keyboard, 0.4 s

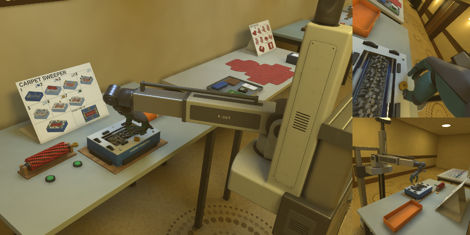R -115 800 1319, 0 100 0, 92 0 39, 36, tips 15 22 122, 24 73 123, 6 73 123, -9 31 78, -18 32 71. Base. Camera 912, 4 48 88, 100 -8 0

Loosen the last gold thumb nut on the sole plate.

> f14 w1
